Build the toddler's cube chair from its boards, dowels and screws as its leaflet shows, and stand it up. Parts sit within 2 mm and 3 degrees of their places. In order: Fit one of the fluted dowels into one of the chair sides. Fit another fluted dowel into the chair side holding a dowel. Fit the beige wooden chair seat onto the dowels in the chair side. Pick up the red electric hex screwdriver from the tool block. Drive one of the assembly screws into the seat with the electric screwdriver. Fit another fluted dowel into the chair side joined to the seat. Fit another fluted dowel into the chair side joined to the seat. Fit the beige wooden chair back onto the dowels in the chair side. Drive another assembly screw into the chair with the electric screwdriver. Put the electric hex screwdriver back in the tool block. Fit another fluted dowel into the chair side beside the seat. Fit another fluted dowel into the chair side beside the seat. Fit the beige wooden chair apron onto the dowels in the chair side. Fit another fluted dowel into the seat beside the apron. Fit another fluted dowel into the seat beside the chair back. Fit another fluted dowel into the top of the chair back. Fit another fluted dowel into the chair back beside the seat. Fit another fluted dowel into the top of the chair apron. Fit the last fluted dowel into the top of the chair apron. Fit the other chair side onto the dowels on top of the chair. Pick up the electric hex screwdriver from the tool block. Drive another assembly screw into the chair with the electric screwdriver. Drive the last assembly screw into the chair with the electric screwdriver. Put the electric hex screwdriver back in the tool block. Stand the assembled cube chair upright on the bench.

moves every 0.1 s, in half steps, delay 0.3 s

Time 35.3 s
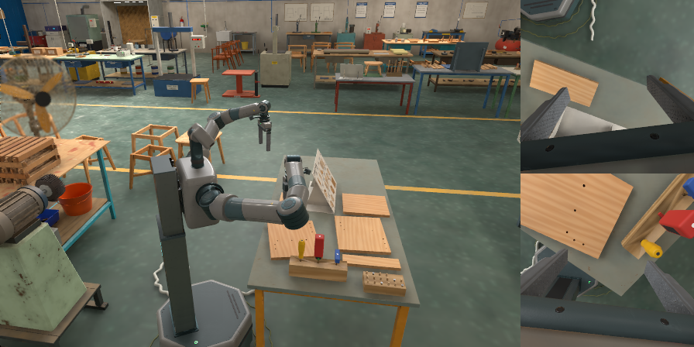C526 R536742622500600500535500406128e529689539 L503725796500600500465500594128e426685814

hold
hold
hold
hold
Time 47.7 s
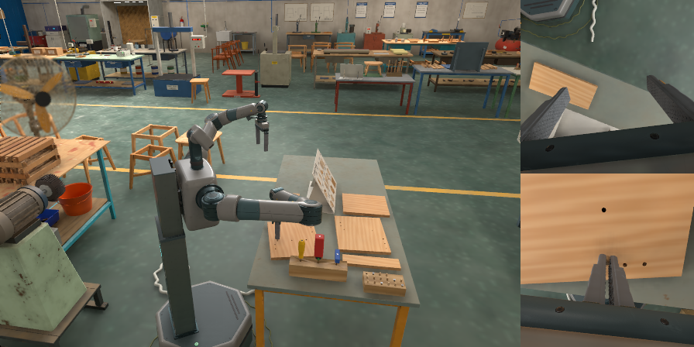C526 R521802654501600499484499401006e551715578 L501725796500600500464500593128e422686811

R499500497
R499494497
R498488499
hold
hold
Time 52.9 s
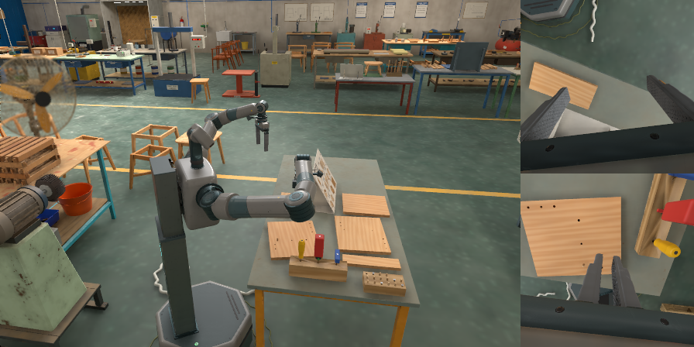C526 R550744630500600501486501401016e536687548 L501725796500600500464500593128e422685811

R604482412
R604484412
R604484412e499504497
R604486412e503500504
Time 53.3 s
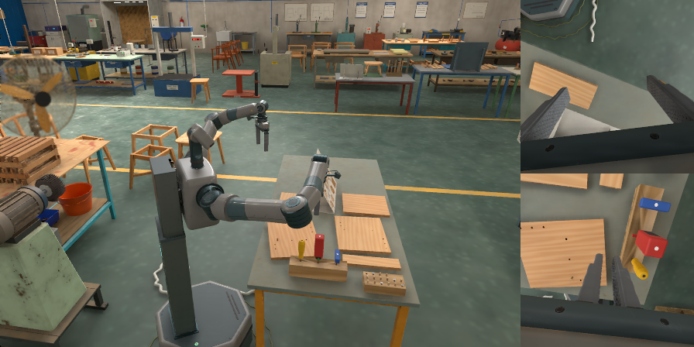C526 R568740616499600501485501401016e532690541 L501725796500600500464500593128e422685811

R603492414e508500511
R599514418e511508513
R594542423
R582574432
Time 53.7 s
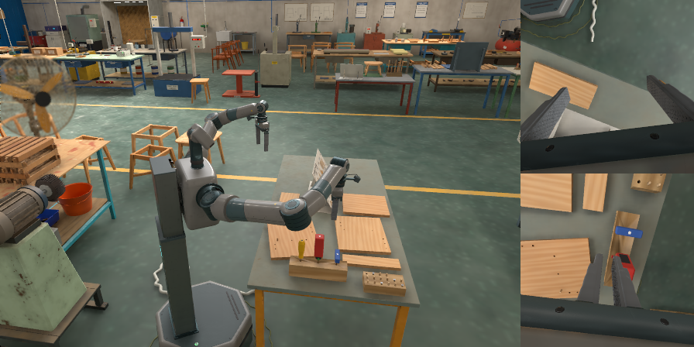C526 R586737601499600501485501401016e531691539 L501725796500600500464500593128e422685811

R572596438
R564608445
R562612449
R562612451
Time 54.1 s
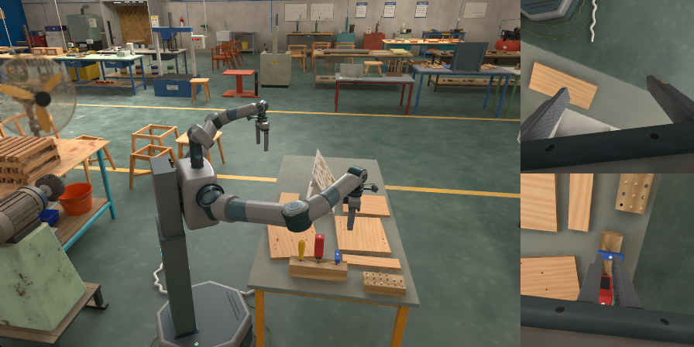C526 R601744588499600501485501401016e533694540 L501725796500600500464500593128e422685811

R562614451
R559614452
R554616456
R542616468e523548534
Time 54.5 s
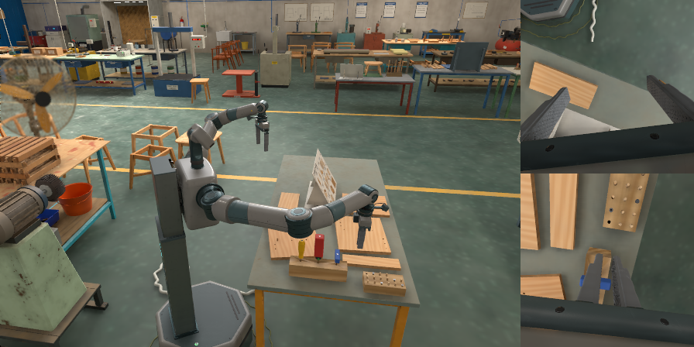C526 R612763579499600501485501401016e535702541 L501725796500600500464500593128e422685811

R526612480
R512590490
R502562496
R500532500
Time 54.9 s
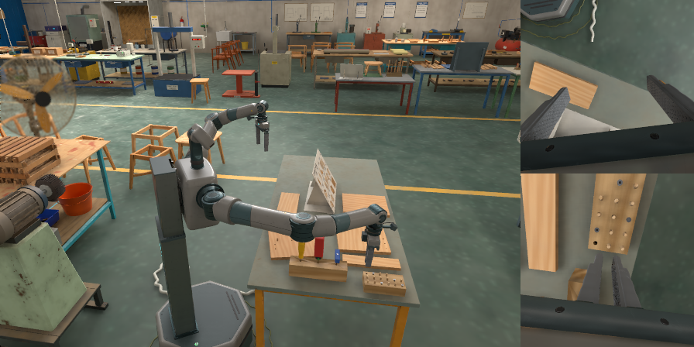C526 R621783572499600501485501401016e539710546 L501725796500600500464500593128e422685811

hold
hold
hold
hold
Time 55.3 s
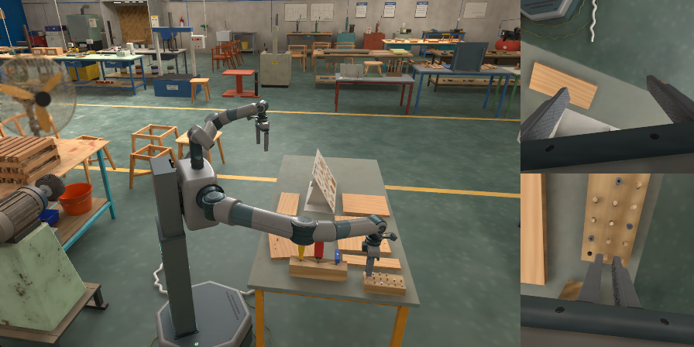C526 R622793571500600500485500401016e540715547 L501725796500600500464500593128e422686811

hold
R496496503
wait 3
R496510503
R495520502498500499500
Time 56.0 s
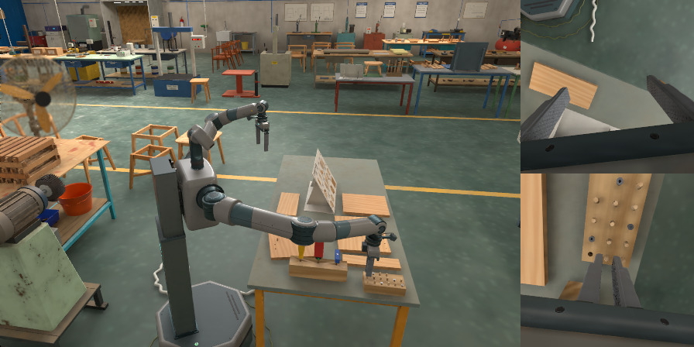C526 R622794572500600500485500401016e540715547 L501725796500600500464500593128e422686811

R495530502
R497528501
R497520501
hold
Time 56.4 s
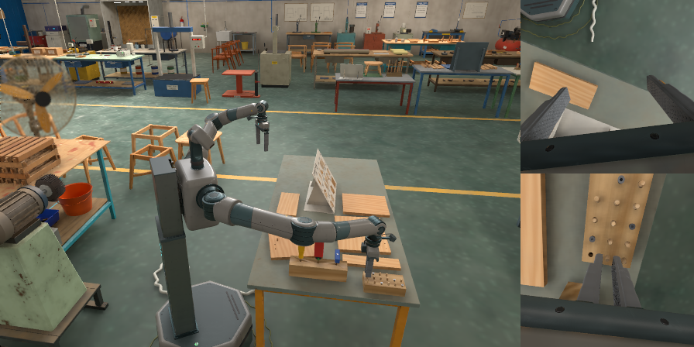C526 R621796572500600500485500401016e540716547 L501725796500600500464500593128e422686811

hold
hold
R498498499500500500484
hold
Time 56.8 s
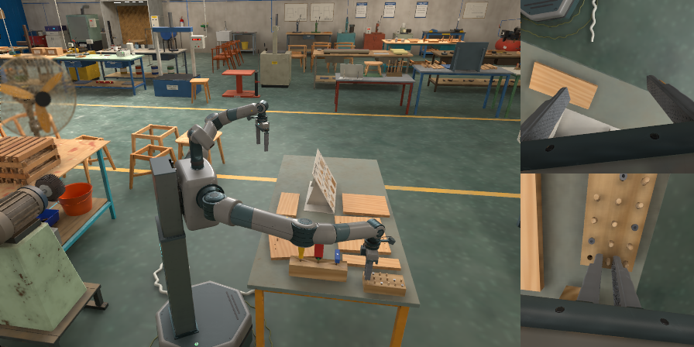C526 R621799572500600499485499401016e540718547 L501725796500600500464500593128e422686811

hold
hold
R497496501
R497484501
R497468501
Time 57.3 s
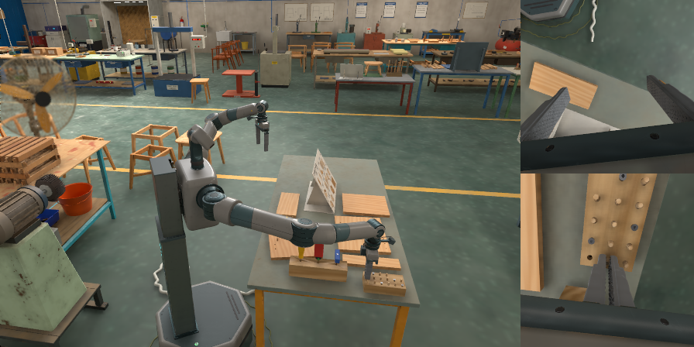C526 R621799572500600499485499401006e540718548 L501725796500600500464500593128e422686811

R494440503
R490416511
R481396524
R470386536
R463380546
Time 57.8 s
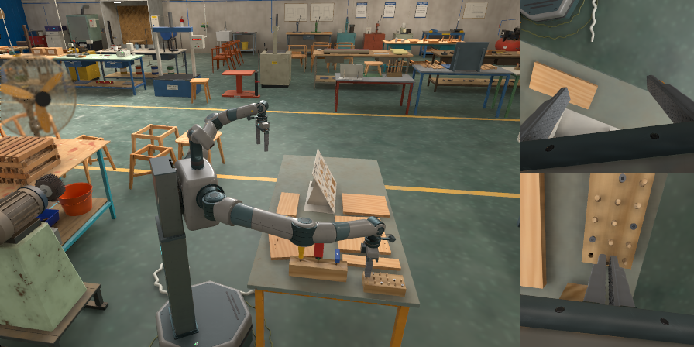C526 R621795572500600499485499401006e540716547 L501725796500600500464500593128e422686811

R458380550
R459378553e496444507
R459380553
R458380555
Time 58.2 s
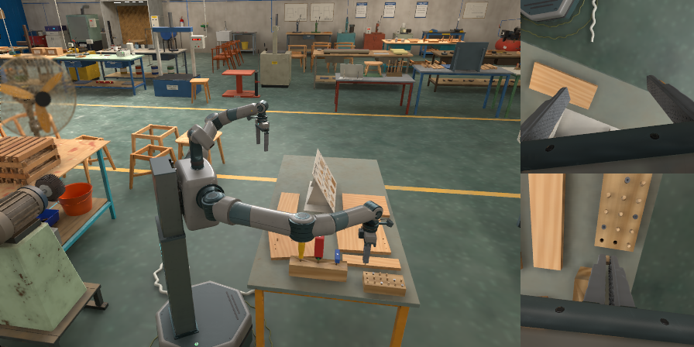C526 R617777578501600499485499401006e538708544 L501725796500600500464500593128e422686811

R457384557
R449402568
R438424580
R426458595e505474521
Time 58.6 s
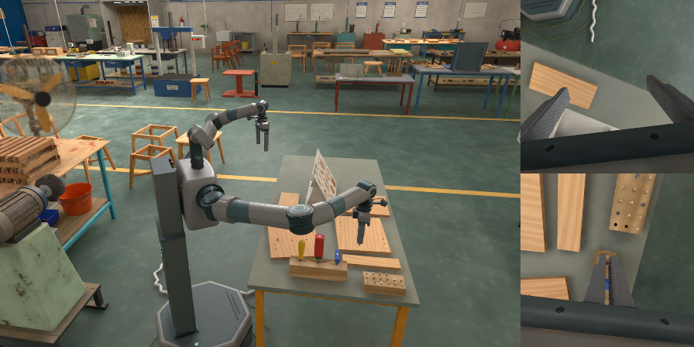C526 R611756587501600499485499401006e537699544 L501725796500600500464500593128e422686811

R422482604e505482521
R417500608e509486525
R417506608
R417508608
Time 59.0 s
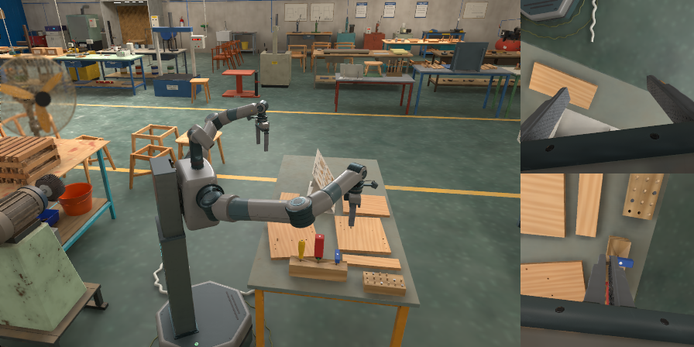C526 R601742600501600499485499401006e537692547 L501725796500600500464500593128e422686811

R419512609
R421524605
R423540600e523504548
R433568585e522516541
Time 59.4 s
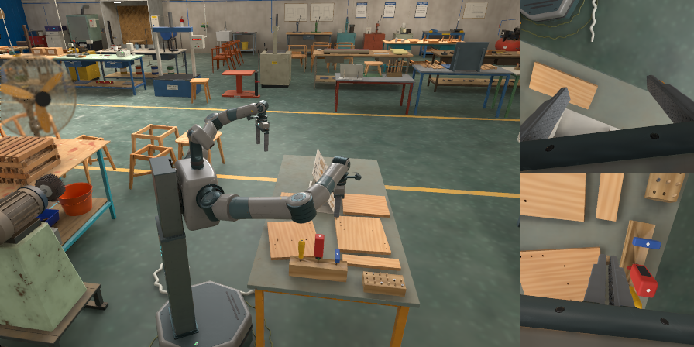C526 R588743618501600498485499401006e538690551 L501725796500600500464500593128e422686811

R445592571e524532537
R455610556e524544533
R461616550e523550530
R462618548e522552532
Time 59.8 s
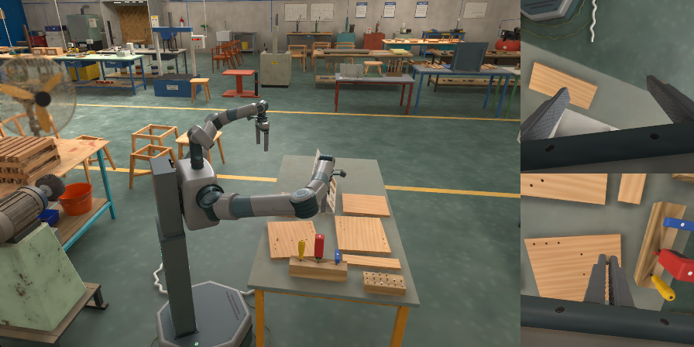C526 R575749636501600498485499401006e542690558 L501725796500600500464500593128e422686811

R462620548e522554536
R463620546
R463618546
R467612542
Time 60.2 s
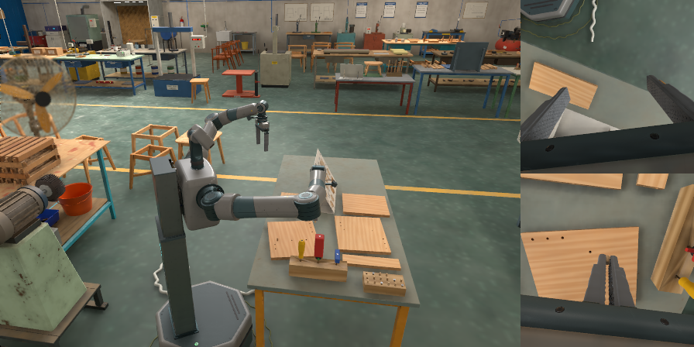C526 R568769645500600499485499401006e546698564 L501725796500600500464500593128e422686811

R471602534
R482580522
R490556511
R497528501
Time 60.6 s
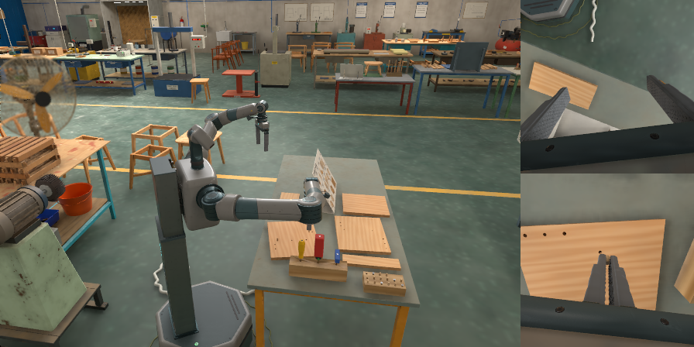C526 R562789653500600499485499401006e549708571 L501725796500600500464500593128e422686811

hold
R499502497
hold
hold
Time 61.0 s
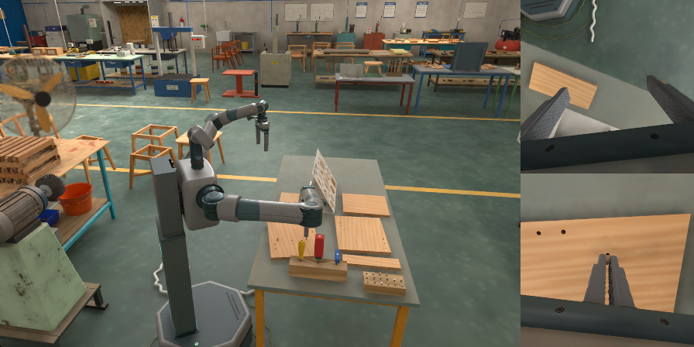C526 R560801657500600499485499401006e551714574 L501725796500600500464500593128e422686811

R498498499
hold
R499498497
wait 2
R500498496
R502500496503500499500
R502502496
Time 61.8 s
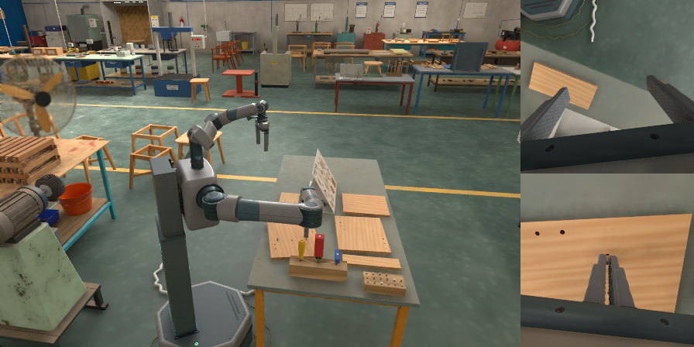C526 R560801656500600499485499401006e551715574 L501725796500600500464500593128e422686811

R501506498
R499508497
R499510497
R498510499
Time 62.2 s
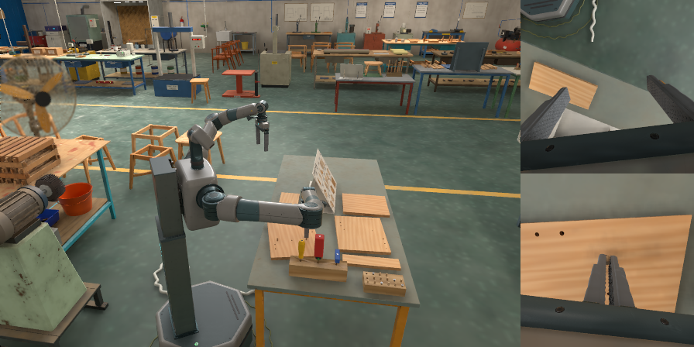C526 R561802656500600500485500401006e550715573 L501725796500600500464500593128e422686811

R498510499
R499510497
hold
hold
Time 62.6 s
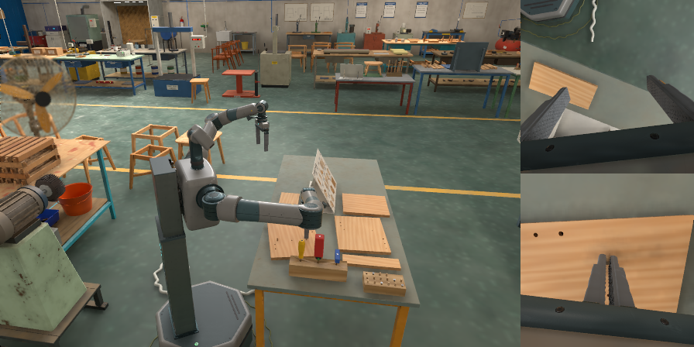C526 R560803656500600501485501401006e550716573 L501725796500600500464500593128e422686811

R500514496e502502510
R500522496
R500528496
R500530496
hold
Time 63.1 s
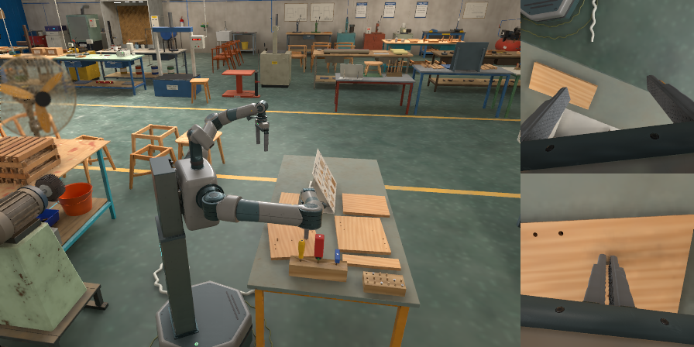C526 R560804656500600501485501401006e550716574 L501725796500600500464500593128e422686811

hold
R500512496
R500502496499500502510
R500496496
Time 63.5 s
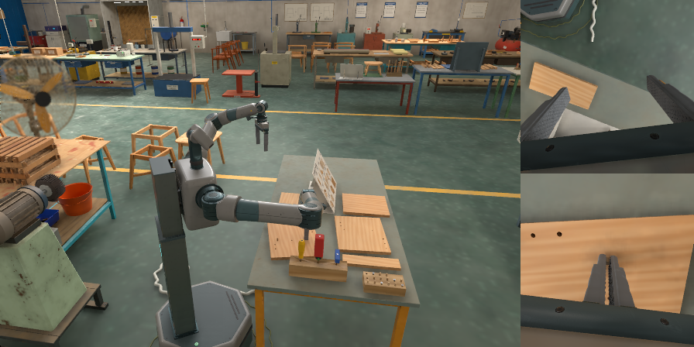C526 R560805656501600501485501401006e551716574 L501725796500600500464500593128e422686811

R499496497500500500500
hold
R496494498
R498488499
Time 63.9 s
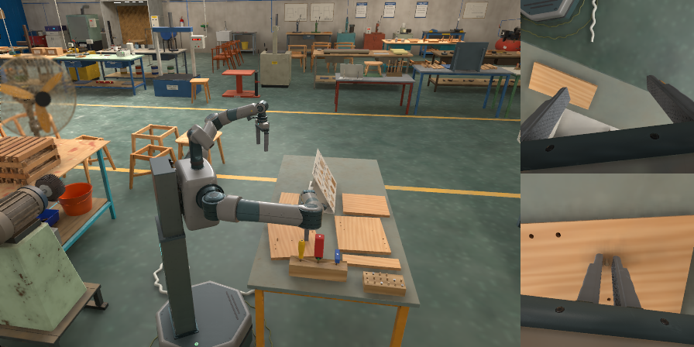C526 R561806656500600500485500401016e551717574 L501725796500600500464500593128e422686811

R501478498
R501456498
R499436497
R498414499
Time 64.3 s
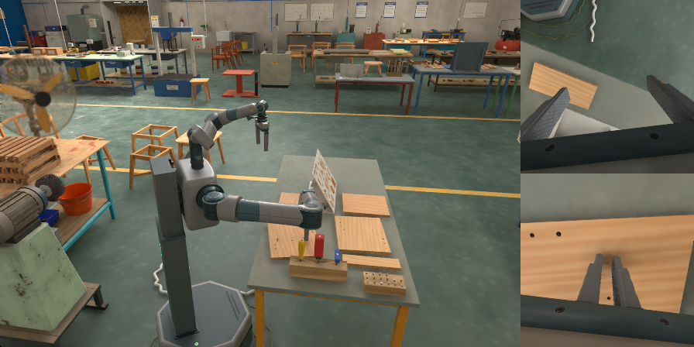C526 R560805656500600500485500401016e550716574 L501725796500600500464500593128e422686811

R496402498
R498400499
R498412499e495448502
R498432499e496462503
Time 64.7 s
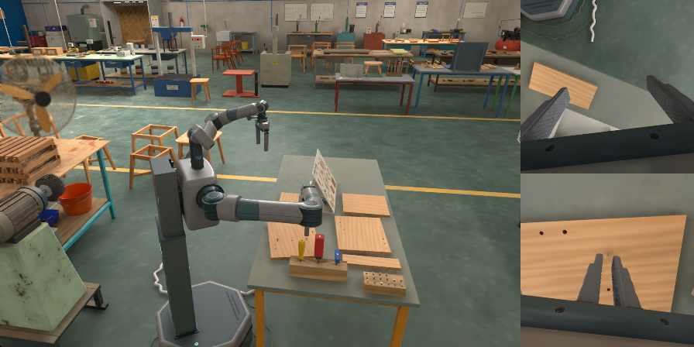C526 R561796656500600500485500401016e550711573 L501725796500600500464500593128e422686811

R498454499e497474501
R497476496
R499490497
hold
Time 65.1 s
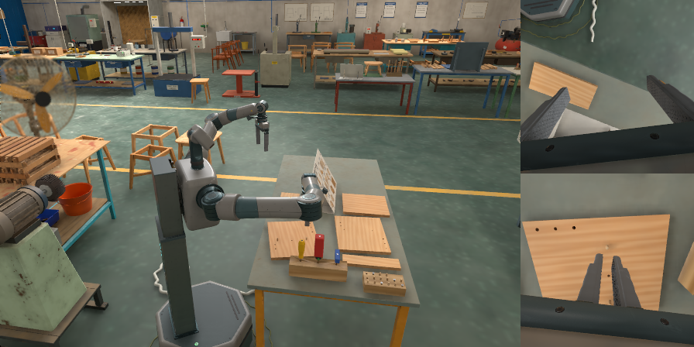C526 R561780656500600500485501401016e549703572 L501725796500600500464500593128e422686811

hold
hold
hold
B503505498
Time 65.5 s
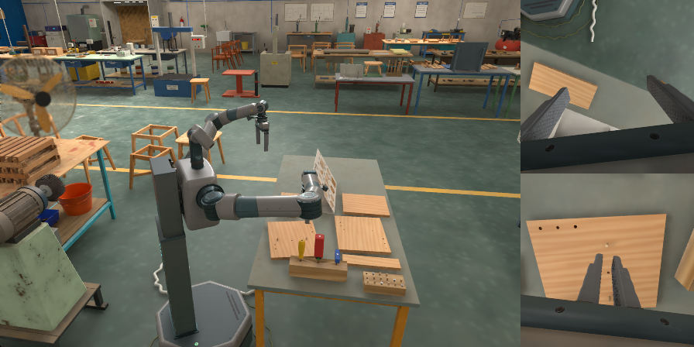C526 R561777656500600500485500401016e549701572 L501725796500600500464500593128e422686811

B507513495
B512523491
B517532488
B522540484
B526547481
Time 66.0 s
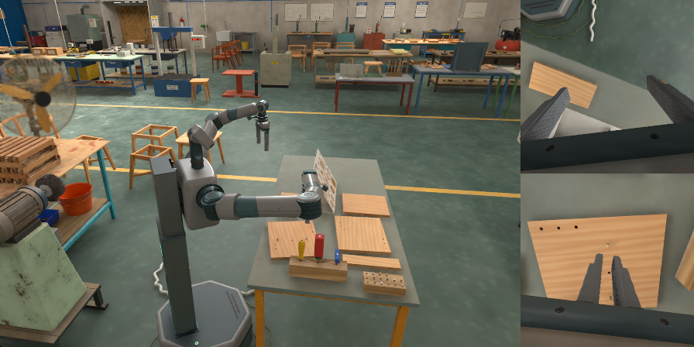C526 R561777657500600501484501401016e549701573 L502724797500600500464500593128e424686814

B529552479
B531557478
B532559477
B533561476
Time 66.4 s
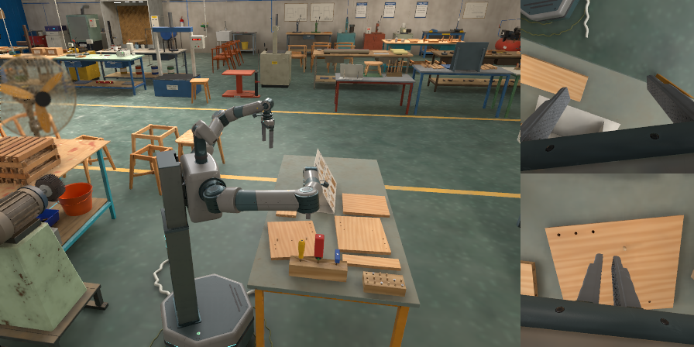C526 R564778669500600500480500402016e548701585 L511725812500600500469500595128e434686831

B534560476
B533559476
B530555478
B527550480
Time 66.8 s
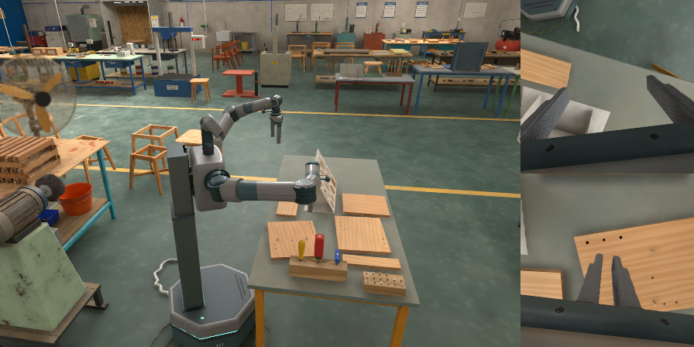C526 R569777686500600500473500404016e547701604 L526725832500600500475500597128e450686857

B524544482
B521537485
B516529489
B511520492
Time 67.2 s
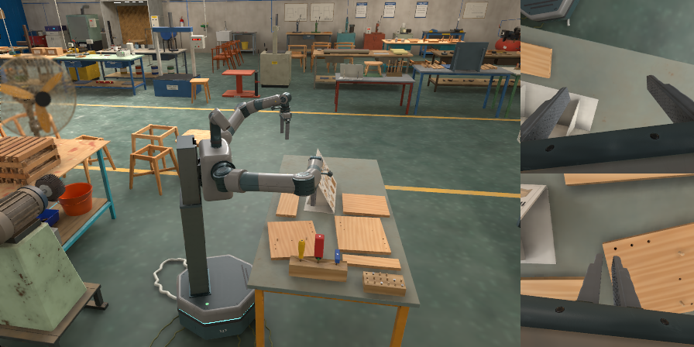C526 R575778703500600500467500406016e548701621 L542725851500600500482500598128e467686880

B505511496
hold
hold
B501501499
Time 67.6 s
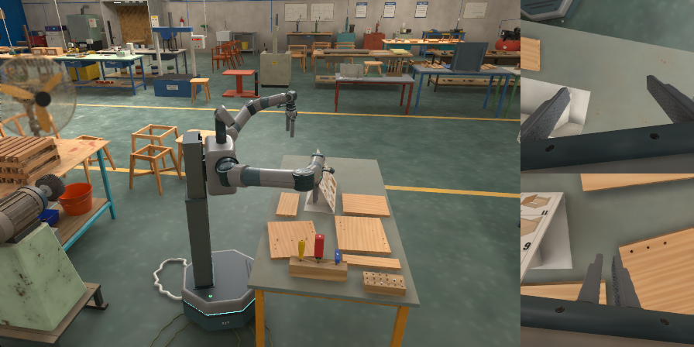C526 R579778711500600500464500407016e549701631 L552725861500600500485500599128e478686892

B502503498
B502504498
B502505499
B503506498
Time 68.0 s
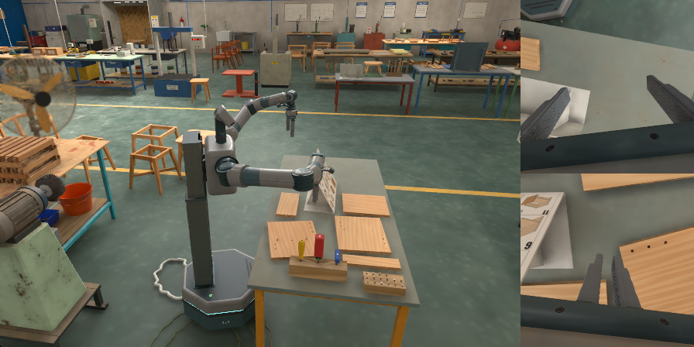C526 R579777711500600500463500407016e549701632 L551725861500600500485500599128e478686893

B504506497
B504507497
B504507497
B504508497
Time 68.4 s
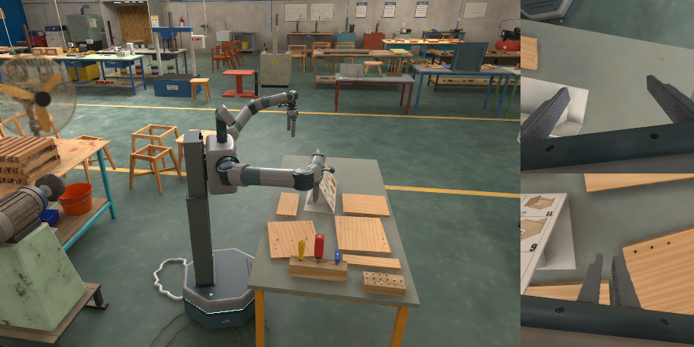C526 R579777713500600500463500407016e549701633 L553725863500600500486500599128e480686895

B504509497
B505509497
B505509496
B505509496
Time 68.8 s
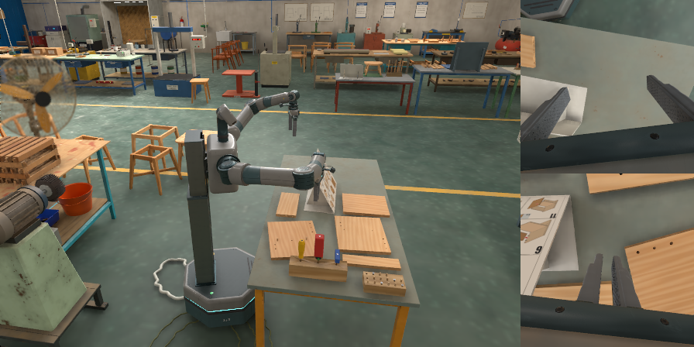C526 R581778715500600500462500408016e549701636 L556725865500600500487500599128e483686898

B505510496
B505510496
B505510496
B505510496
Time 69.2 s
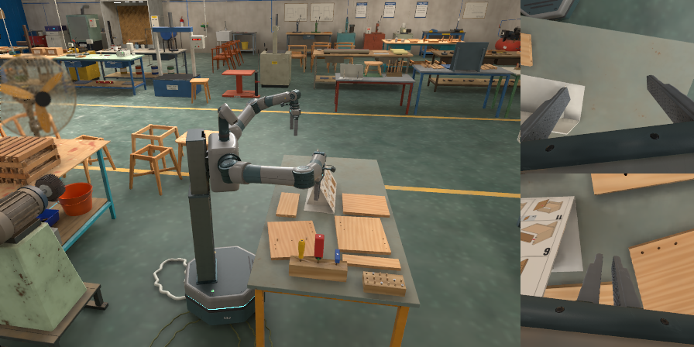C526 R582778717500600500461500408016e550701638 L559725868500600500488500599128e486686902

B505509497
B505509497
B505508497
B504508496
